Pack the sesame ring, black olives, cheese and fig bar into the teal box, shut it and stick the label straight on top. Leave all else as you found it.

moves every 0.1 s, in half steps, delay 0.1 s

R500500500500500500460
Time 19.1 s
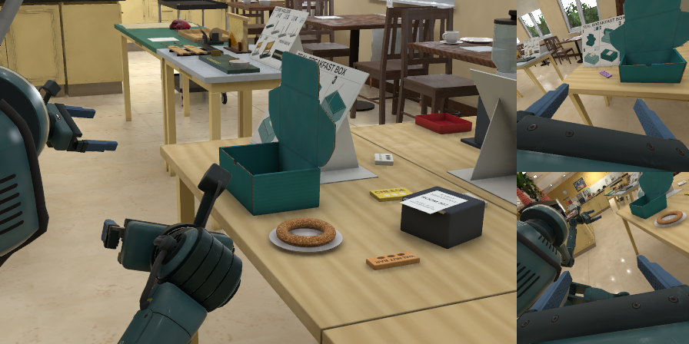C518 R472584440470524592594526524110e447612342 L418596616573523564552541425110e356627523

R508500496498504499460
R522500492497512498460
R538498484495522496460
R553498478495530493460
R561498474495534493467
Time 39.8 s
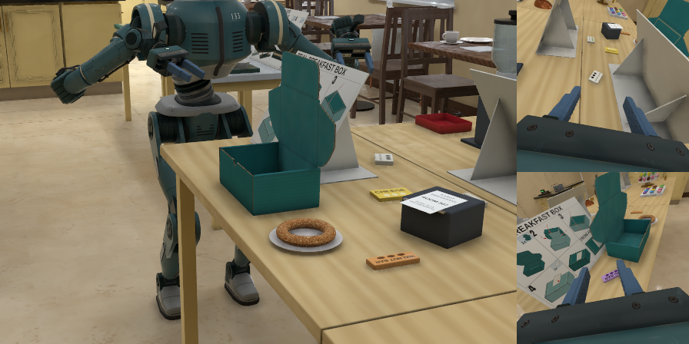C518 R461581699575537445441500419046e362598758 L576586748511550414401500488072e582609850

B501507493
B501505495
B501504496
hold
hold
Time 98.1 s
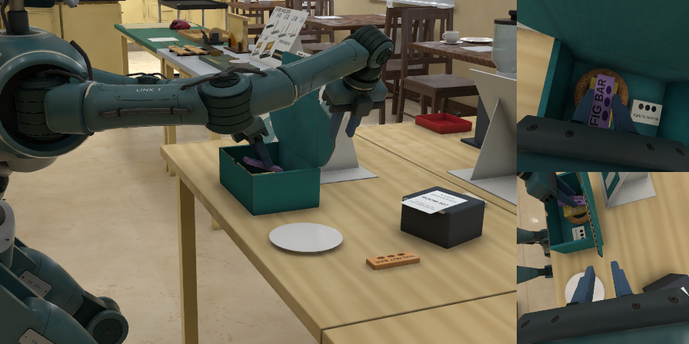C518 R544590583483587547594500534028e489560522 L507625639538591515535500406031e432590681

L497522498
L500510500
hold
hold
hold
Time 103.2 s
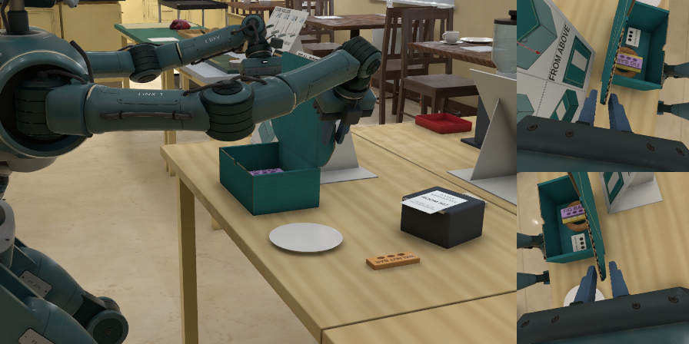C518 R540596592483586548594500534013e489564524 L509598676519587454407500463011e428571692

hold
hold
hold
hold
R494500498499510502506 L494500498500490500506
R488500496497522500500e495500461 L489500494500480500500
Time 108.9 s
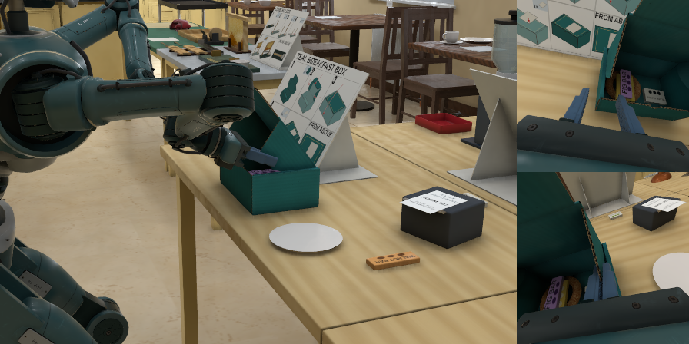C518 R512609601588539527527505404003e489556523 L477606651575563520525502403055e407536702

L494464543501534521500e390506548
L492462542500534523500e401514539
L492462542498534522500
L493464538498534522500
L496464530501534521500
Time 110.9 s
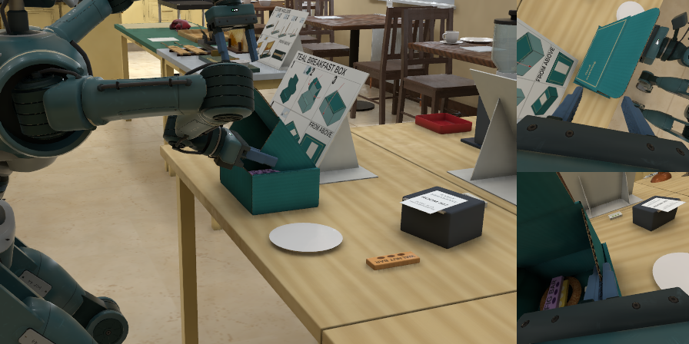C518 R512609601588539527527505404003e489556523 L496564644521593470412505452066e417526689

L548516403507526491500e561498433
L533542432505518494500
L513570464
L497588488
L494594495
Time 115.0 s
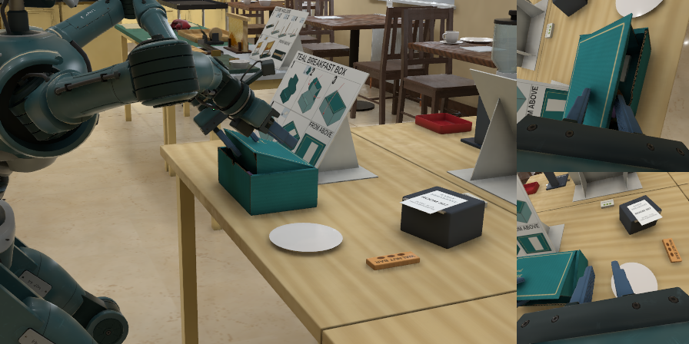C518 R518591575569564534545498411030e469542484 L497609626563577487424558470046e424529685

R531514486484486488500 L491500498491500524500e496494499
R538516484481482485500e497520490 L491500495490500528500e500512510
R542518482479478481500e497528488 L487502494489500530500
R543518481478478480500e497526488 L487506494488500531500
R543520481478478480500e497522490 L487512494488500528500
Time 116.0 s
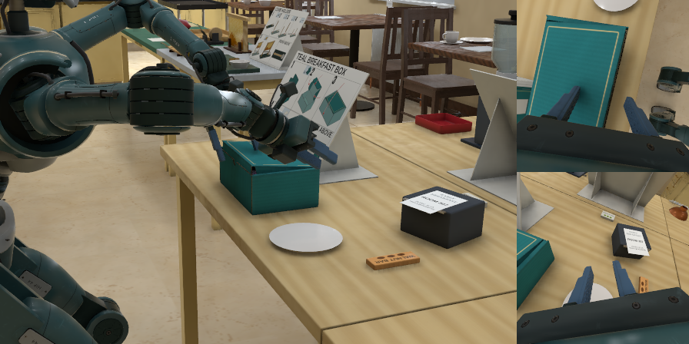C518 R539600567575554537564453439034e468553479 L492614625530592475409520464075e426536687

R545520482478478480500e501522498 L498520499499500504500
R544520484478478480500e501518498 L498504499
R542518482478478480500e500514497 L499476502
R542520482478478480500e501518498 L500452503499500502460
R542518482478478480500e505516504 L504442518491496498460
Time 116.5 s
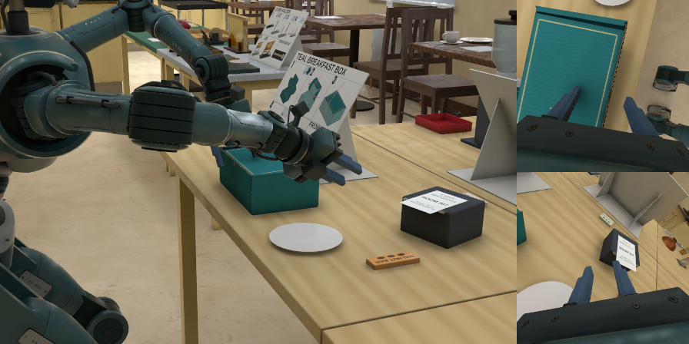C518 R550605562577549542563431465034e469558479 L492613625528592474408518464074e425536688

R544518484478478480500e506518505 L507450533481492495460
R544520484476478481500e506518505 L509468550472490493460
R542520482476478481500e506520505 L511480557468488492460
R542520482478478480500 L510490561468486492460
R542520482478478480500 L510490561466486491463
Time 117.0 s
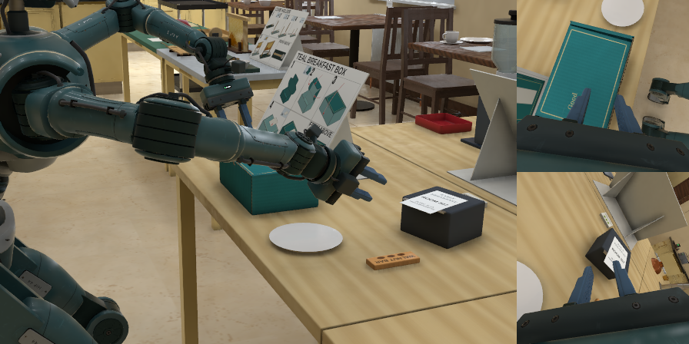C518 R562611557576544548552415496034e470562480 L494604637537582456413513452028e413543701

R542520482478478480500 L512490563466486491500
R541518484478480480500 L513490561466486491500
R535518484481482482500 L511490557468486492500
R530514488483484486500 L509490553471488495500
R520510491489490491500 L506492541478490495500
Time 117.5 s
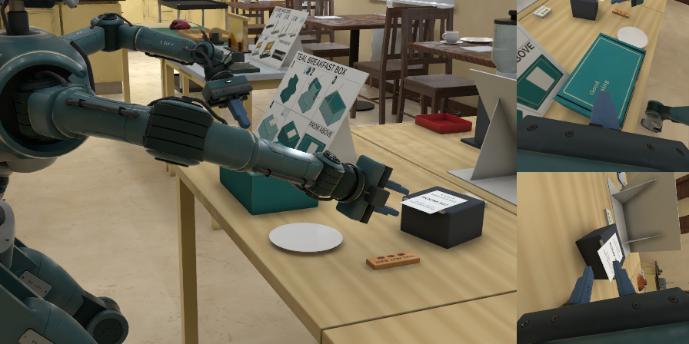C518 R571615553574541553537409519034e474563485 L496602651548565441420504440000e400557711

R514504496495494493500 L506496528485494496500
L503498512
R501502498498500499500
hold
hold
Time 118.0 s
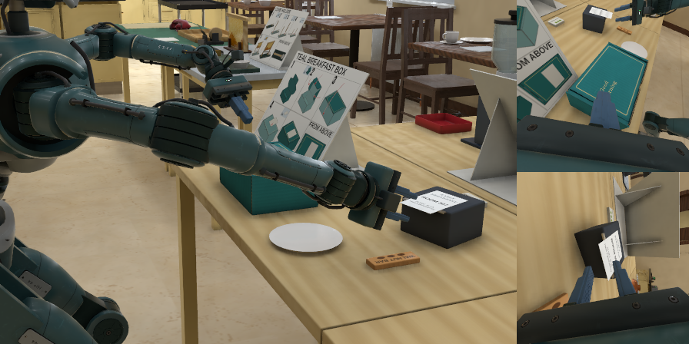C518 R574617552574541554533409524034e475564486 L497601656551559437422500437000e397560712

R511500509
R522500517 L500500500
R525502523500498500500
R522502517
R513500510
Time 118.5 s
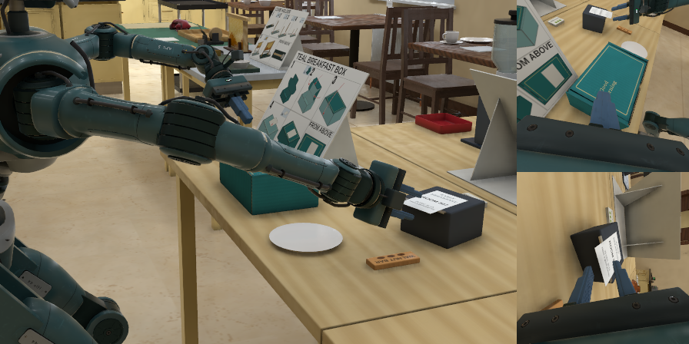C518 R578617555573541554533409525034e479564492 L497601656551559437422500437000e397560712

R505500504
hold
R500500500500500500466
hold
hold
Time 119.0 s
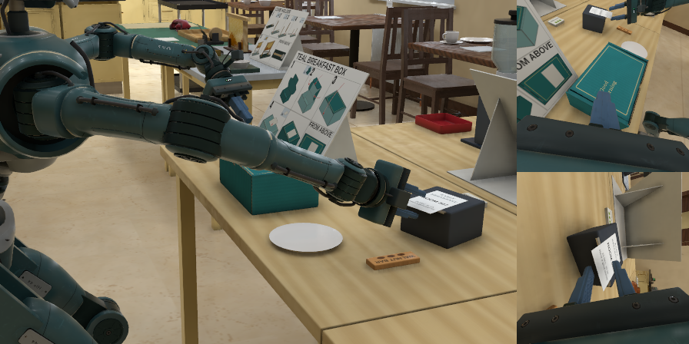C518 R579617556573541554533409525024e479564492 L497601656551559437422500437000e397560712

hold
hold
hold
R497510498
R498502499
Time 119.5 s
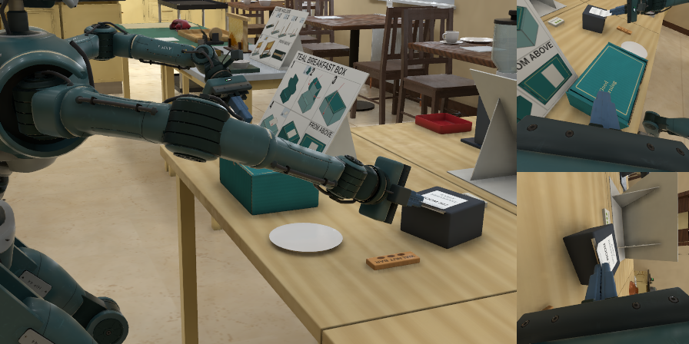C518 R579615556574539555531408524000e479564492 L496601656551559437422500437000e397560712

R498488499
R500468500
R500450500
R500436500e499426514
R500428500e493420515
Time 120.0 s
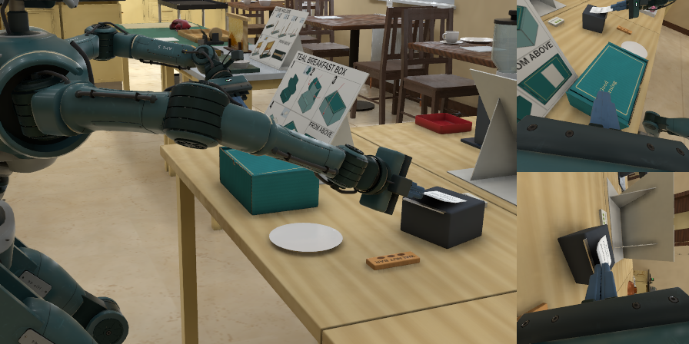C518 R579608557573541555532409524000e479554493 L496601656551559437422500437000e398560712

R501428496e490428513
R498444496e488444509
R500472497e495470506
hold
hold
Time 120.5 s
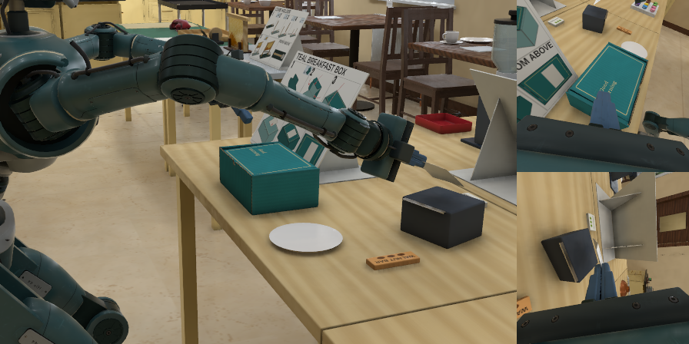C518 R579594556573541555533409524000e477542495 L496601656551559437422500437000e398560712

hold
R481496518500504500500
R460492537500506500500
R441488555500506500500
R431488565500506500500e490548464
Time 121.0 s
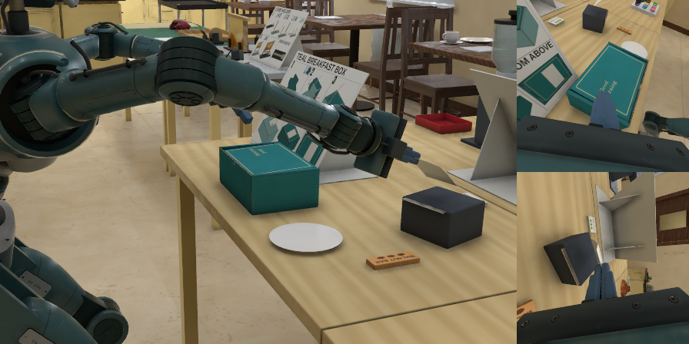C518 R574593561575541553533409524000e475544491 L496601656551559437422500437000e398560712

R426484571500508500500e495552473
R424484570500510500500e504532495
R422482573500510500500
R422484573500508500500
R421488570500508500500
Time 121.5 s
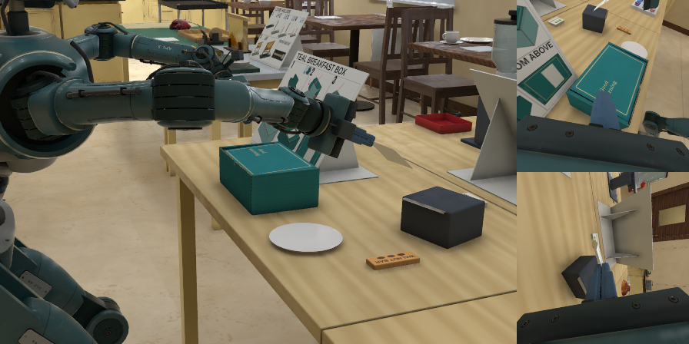C518 R552589581579541546535409521000e476551490 L496601656551559437422500437000e398560712

R421494570500510500500
R420498569500510500500e528488555
R420502569500510500500e529484566
R419506566500510500500e528478578
R418512565500510500500e527482588
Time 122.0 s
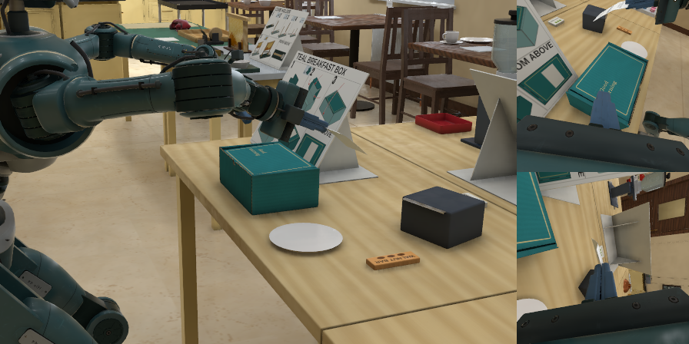C518 R533588598582541540537409517000e483548506 L496601656551559437422500437000e397560712

R418512565500508500500e524488593
R418514565500508500500
R420514562500508500500
R427512557498508499500
R445510543498506499500
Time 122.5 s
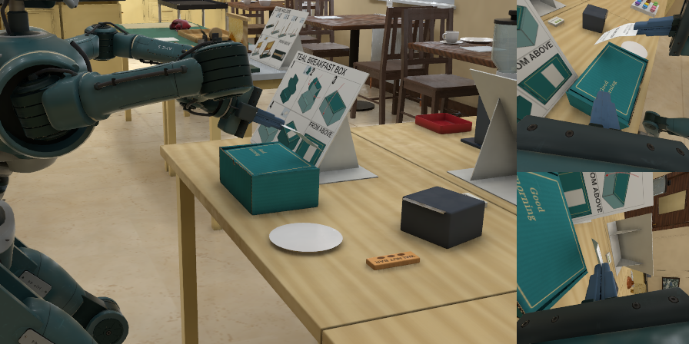C518 R511591615585541533538409514000e488548531 L497601656551559437422500437000e398560712

R464508530499504502500
R483504515
R493500505500502500500
hold
R500500500
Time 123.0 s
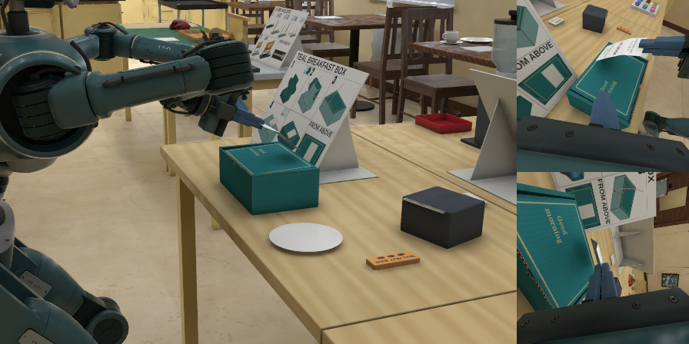C518 R505593620586541530539409514000e488549539 L497601656551559437422500437000e398560712

R500502500
R495514503
R488526506
R485532506500502500500
R486532502e499510520 L502502497
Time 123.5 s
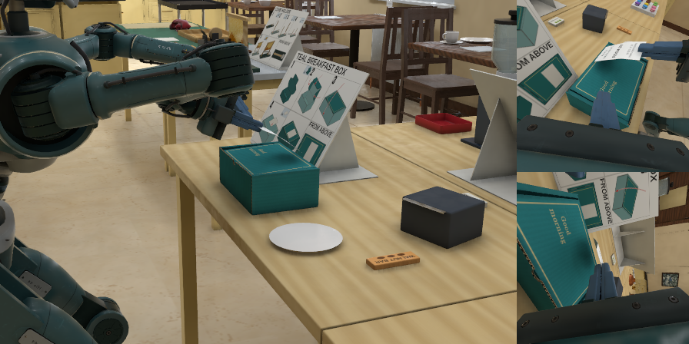C518 R503596621586541530539409514000e488551541 L497601656551559437422500437000e397560712

R484534498e498498519 L516506480502506501500
R484534495e494490523 L532510459505514504500
R487534494e498498516 L550516440508522506500
R488534496 L559520429511524506500
R490534497 L558522426511524506500
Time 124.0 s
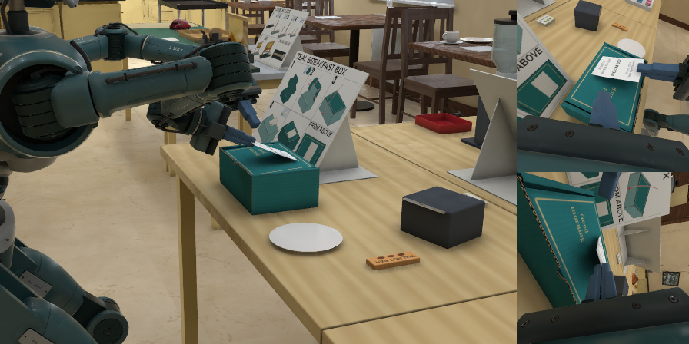C518 R499605620586541529538409513000e487552546 L504604647542563435416500446000e414560704

R492532497500500500510 L550522430509522505500
L538526439506514502500
R500504500 L528528445
R500496500 L520528455
L514524463
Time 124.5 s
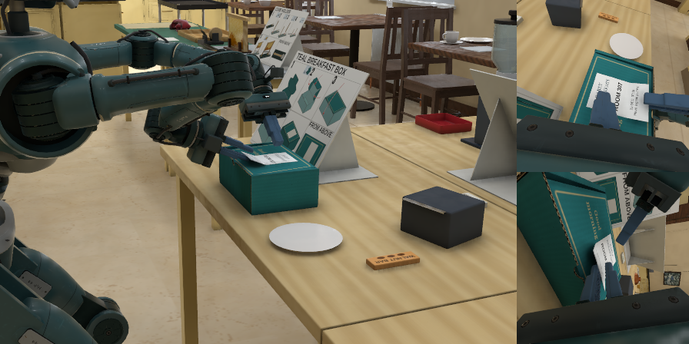C518 R498610620587541529538409513010e487555547 L515610630531568433409500458000e429564691

L509514479
hold
L500500500
hold
L500502500
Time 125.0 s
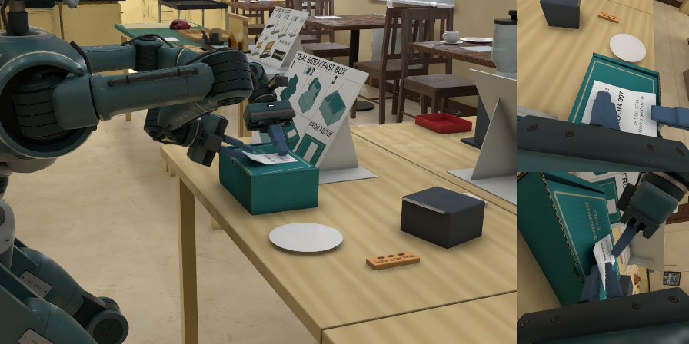C518 R498610620586541529538409513010e488554547 L517613627532568434410501457000e430565690

L500506500
L500510500
L500512500
L500514500
L500500500
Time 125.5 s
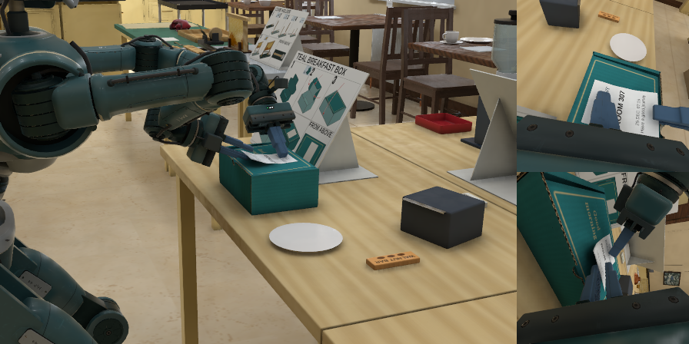C518 R498610620587541529538409513010e488554547 L517614626532567433410501457000e430566690

hold
hold
hold
hold
hold
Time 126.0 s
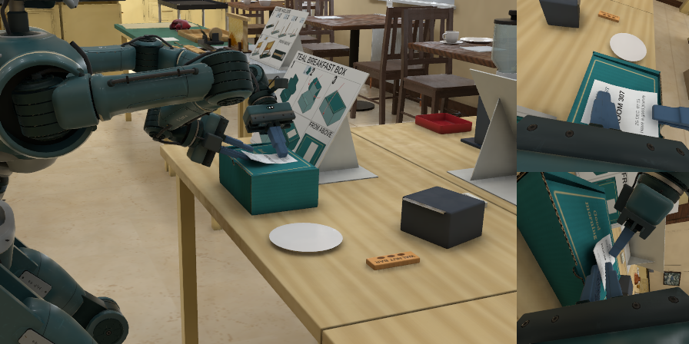C518 R498610620586541529539409513010e488554547 L517614627532568434410501457000e431565690

L500504500
R497498500 L500506500
R482494494e495484509 L500508500
R466490486500500500510e492468517 L499508502500500503500
R468484482503498505500e493470502 L499508502
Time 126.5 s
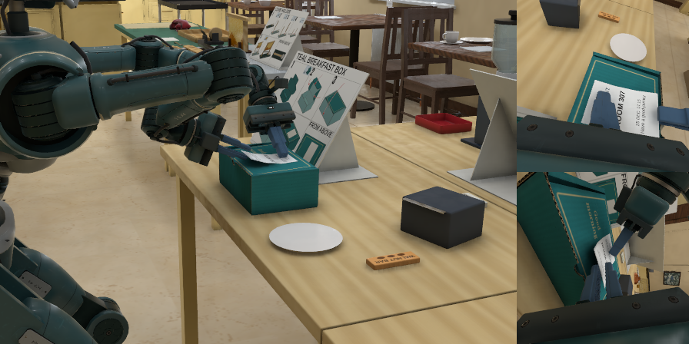C518 R494608618587540530538409513015e487551549 L517614627532568433410501457000e431566689

R481478482507498511500 L500506500
R504470482515496517500 L494496498
R516466482518494522500 L485486496
R518468486518494522500 L467484490
R513476490513496516500 L452496483
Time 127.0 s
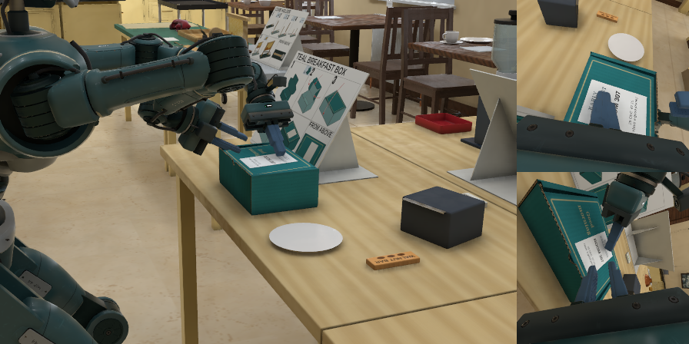C518 R495601614578549538551414504020e488546533 L514612625531568434410500457000e429563692

R507488495507498508500 L464512487
R503494500 L487520494
L499518502
L499506502
L496494499
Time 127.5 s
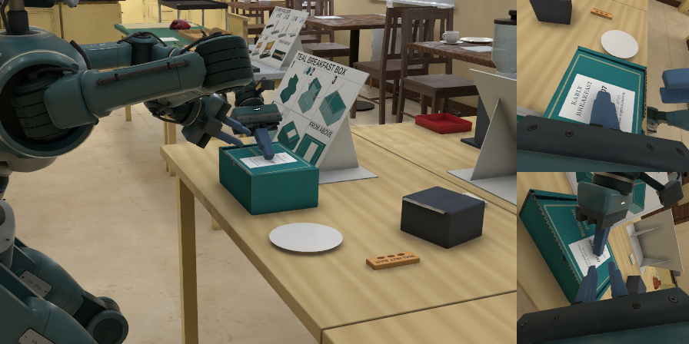C518 R495599613576550541554416502020e488546529 L509614624531568433410500457000e426564694

L492482497
L494482498
hold
L500500500
hold
hold
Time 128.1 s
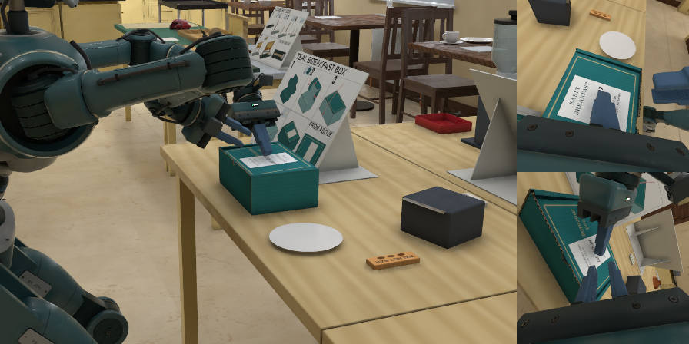C518 R496599613576550541554416502020e488546529 L508612623531568434410500457000e426562695

hold
hold
R500500497
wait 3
R508496486505500507520 L482500494
R518492471512502514500 L464502487501500498500
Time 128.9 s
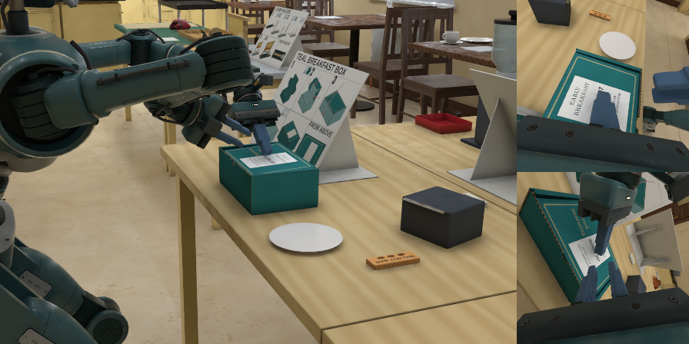C518 R496599613576550541555416502020e487546527 L508612623531568434410500457000e425562695

R528486455518504519500 L461506485
R534482448520504523500 L470508489
R539480441520504526500 L484516495
R539480441520504526500e458506388 L492520497
R536482445520504526500e454508403 L497514498
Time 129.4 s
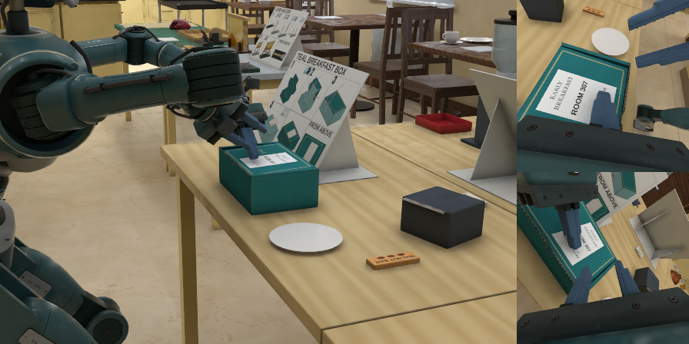C518 R504595600567557547570429487040e481548500 L500614621532568434410501457000e422561698

R534484450518504522500e456508417 L497502500
R527488463514502518500e466512443 L499478502
R518492474509502512500e476506463 L497450508502498501540
R508496486505502507500e486504482 L487436536500490500500e469454524
R502498494 L475444570500482500500
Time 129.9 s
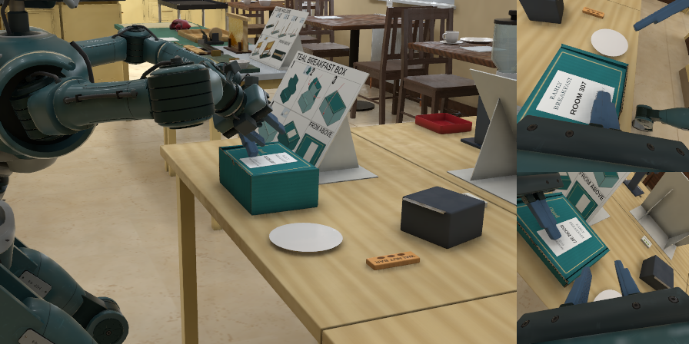C518 R511592589558561553580444477040e473550486 L499606623534568435411501455007e419556700

L467458594500474500500
L463468601500472500500
L462470603498472499500
L462472603498472499500
L463474598500472500500e409492528
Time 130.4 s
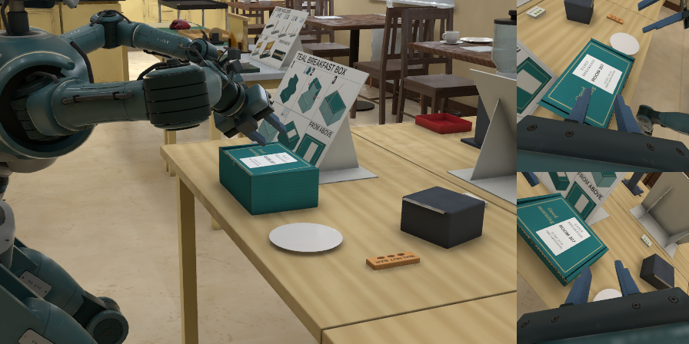C518 R511592589558561553580444477040e473550486 L490598646548567443423501436040e395551712

L466476591500476500500e418494520
L475478570500482500500
L483488548499486502500
L491494524
hold
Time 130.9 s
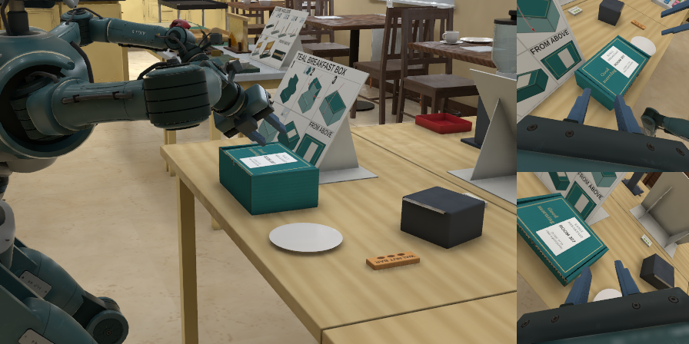C518 R511592589558561553580444477040e473550486 L483593665557567452436500423040e381551715

hold
hold
hold
hold
hold
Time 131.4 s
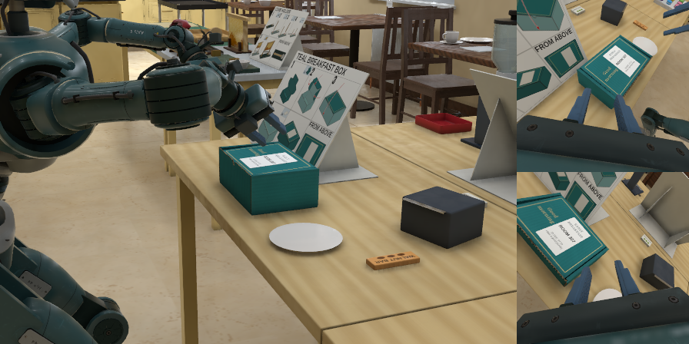C518 R511592589558561553580444477040e473550486 L483592665557567452436500423040e381551715

hold
hold
hold
hold
hold
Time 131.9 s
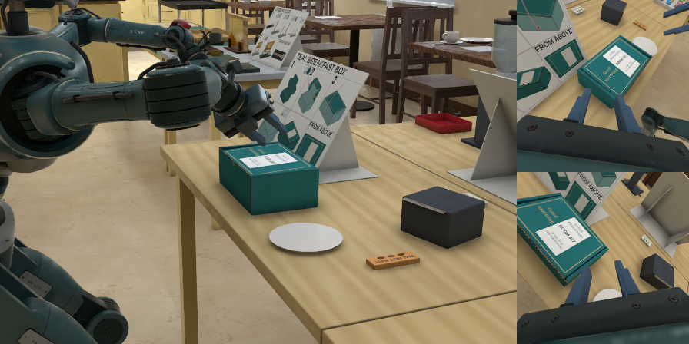C518 R511592589558561553580444477040e473550486 L483592665557567452436500423040e381551715

done
